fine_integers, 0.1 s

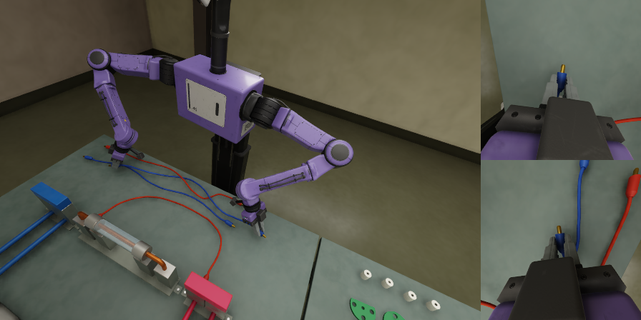R 399 -337 43, 26 -36 -90, -80 -60 0, 17. L 293 413 56, 7 44 -90, 99 -15 0, 17. Base. Camera 750 499 876, -64 -31 -70, -53 84 12
39926,-33693,4293,25687,-12820,5998,1693,29320,41258,5630,-21176,-18305,-5017,1686,0,0,0

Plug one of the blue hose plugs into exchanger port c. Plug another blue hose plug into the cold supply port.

41677,-33228,7286,26293,-11857,6142,0,34149,38302,9319,-22561,-16902,-5339,33,-20,0,-4
